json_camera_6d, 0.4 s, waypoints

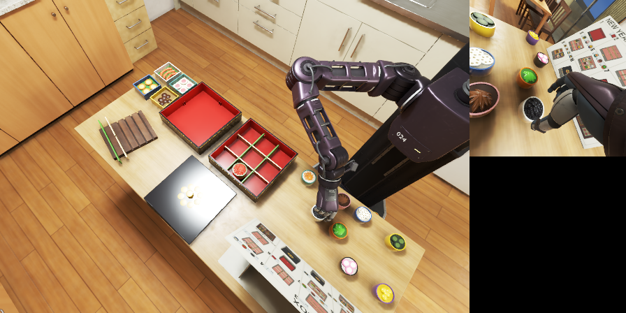R 294 170 820, -2 46 89, 4 89 -46, 43, tips 12 1 105, 12 77 105, 5 36 62, -8 34 56, -18 33 50. Base. Camera 879, 2 -46 -89
{"arm": {"position": [0.294, 0.170, 0.820], "rotation": [0.999, -0.025, 0.031, 0.037, 0.889, -0.456], "gripper": 0.043, "thumb": [0.012, 0.001, 0.105], "index": [0.012, 0.077, 0.105], "middle": [0.005, 0.036, 0.062], "ring": [-0.008, 0.034, 0.056], "little": [-0.018, 0.033, 0.050]}, "base": [0.000, 0.000, 0.000]}

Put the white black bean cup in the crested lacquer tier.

{"arm": {"position": [0.293, 0.191, 0.860], "rotation": [0.999, -0.025, 0.032, 0.037, 0.885, -0.464], "gripper": 0.043, "thumb": [0.012, 0.002, 0.105], "index": [0.012, 0.078, 0.105], "middle": [0.005, 0.036, 0.063], "ring": [-0.008, 0.033, 0.056], "little": [-0.018, 0.033, 0.049]}, "base": [0.000, 0.000, 0.000]}
